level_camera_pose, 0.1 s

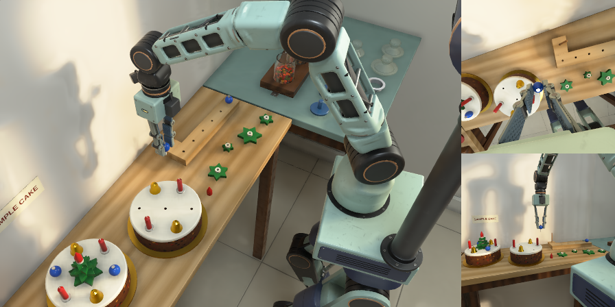R -161 843 766, -1 100 0, 52 0 85, 25. Camera 1018, 1 75 66, 100 -1 0
R460711441499600500552500585025

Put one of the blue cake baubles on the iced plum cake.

R453712429499600500552501586023
